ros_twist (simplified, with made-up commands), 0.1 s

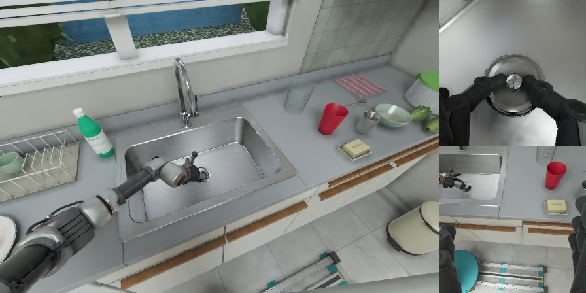R 280 -558 624, 73 32 -61, 40 -91 0, 126, tips 0 -75 145, 23 74 147, 0 74 147, -23 74 147. L 659 33 44, 56 -37 -74, -59 -81 -4, 14, tips 0 18 144, 23 -86 142, 0 -13 146, -23 -82 144. Base. Head -6 48. Camera 128 -8 806, 66 -7 -74, -11 -99 0

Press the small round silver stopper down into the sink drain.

right_twist: {linear: {x: 0.000, y: 0.000, z: 0.000}, angular: {x: 0.00, y: 0.00, z: 0.00}}
right_gripper: {position: 0.126}
right_thumb: {thumb_x: 0.000, thumb_y: 0.000, thumb_z: 0.000}
right_index: {index_x: 0.000, index_y: 0.000, index_z: 0.000}
right_middle: {middle_x: 0.000, middle_y: 0.000, middle_z: 0.000}
right_ring: {ring_x: 0.000, ring_y: 0.000, ring_z: 0.000}
left_twist: {linear: {x: 0.007, y: -0.005, z: -0.033}, angular: {x: 0.00, y: 0.00, z: 0.00}}
left_gripper: {position: 0.000}
left_thumb: {thumb_x: 0.000, thumb_y: 0.000, thumb_z: 0.000}
left_index: {index_x: 0.000, index_y: 0.000, index_z: 0.000}
left_middle: {middle_x: 0.000, middle_y: 0.000, middle_z: 0.000}
left_ring: {ring_x: 0.000, ring_y: 0.000, ring_z: 0.000}
cmd_vel: {linear: {x: 0.000, y: 0.000}, angular: {z: 0.00}}
head: {pan: 0.00, tilt: 0.00}
